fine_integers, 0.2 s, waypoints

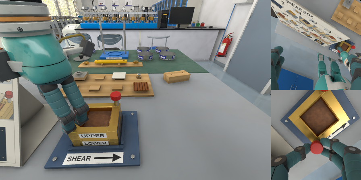R 384 14 93, 0 -1 -100, -87 -49 1, 16, tips 0 -17 145, 12 17 146, -12 16 146. L 504 206 425, 0 0 -100, 0 -100 0, 126, tips 0 75 145, 12 -74 147, -12 -74 147. Base. Head -25 33. Camera 189 -38 258, 76 -35 -54, -42 -91 0
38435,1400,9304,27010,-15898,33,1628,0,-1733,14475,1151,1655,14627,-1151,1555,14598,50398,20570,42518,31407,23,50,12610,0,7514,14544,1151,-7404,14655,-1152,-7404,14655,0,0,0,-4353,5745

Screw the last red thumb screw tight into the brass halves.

38493,1270,9304,22427,-22025,127,128,0,-203,13788,1152,322,14149,-1152,255,14098,50402,20570,42512,31407,25,49,12610,0,7514,14544,1152,-7404,14655,-1151,-7404,14655,-3,-3,-1,-4354,5745
